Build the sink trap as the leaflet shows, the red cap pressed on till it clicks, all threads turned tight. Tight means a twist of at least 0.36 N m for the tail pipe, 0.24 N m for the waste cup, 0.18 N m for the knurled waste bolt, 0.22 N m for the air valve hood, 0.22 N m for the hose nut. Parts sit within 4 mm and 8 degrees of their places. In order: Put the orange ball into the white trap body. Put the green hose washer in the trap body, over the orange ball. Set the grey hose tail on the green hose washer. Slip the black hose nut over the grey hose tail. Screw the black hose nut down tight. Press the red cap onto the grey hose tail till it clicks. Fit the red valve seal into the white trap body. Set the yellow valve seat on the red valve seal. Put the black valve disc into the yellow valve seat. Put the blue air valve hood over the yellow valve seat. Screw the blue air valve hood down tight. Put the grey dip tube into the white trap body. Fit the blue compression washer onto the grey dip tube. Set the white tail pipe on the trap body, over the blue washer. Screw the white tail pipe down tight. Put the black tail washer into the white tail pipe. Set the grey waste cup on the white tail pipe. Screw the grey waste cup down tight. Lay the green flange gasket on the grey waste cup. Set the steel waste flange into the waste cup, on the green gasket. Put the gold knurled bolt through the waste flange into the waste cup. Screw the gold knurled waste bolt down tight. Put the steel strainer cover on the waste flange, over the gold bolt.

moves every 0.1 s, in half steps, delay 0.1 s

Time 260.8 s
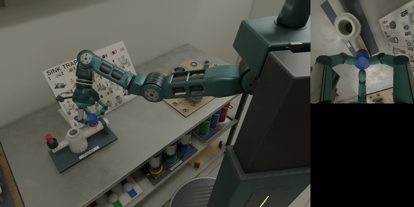C542 R430660405500600500538500592033t500476636i522513636m479512635e496623406

R500516500501620498500
R500516500500624500500m499501503
R500512500500612500500
R501502498500568500500
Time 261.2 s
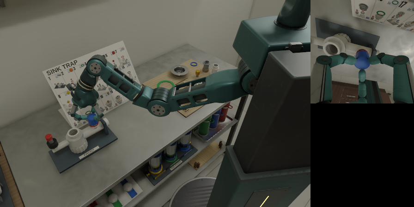C542 R430660405500600500595500532033t500476636i522513636m479512635e501636401

R501492498500516500500i498499501m499501504
R500492500500452500500t500500501i499499500m498501503
R499494502500406500500m499500500
R499498502499386502500t500500499
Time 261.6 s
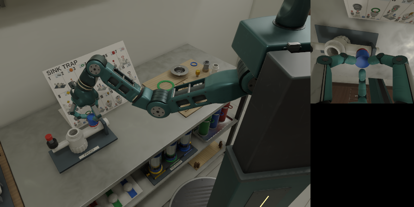C542 R430659405501600500592499538033t500475637i521512637m478513639e501637400

R499498502499382502500t500500499i501500500m501500498
R497500501499384502500
R498500499497394501500
R501510498497432501500
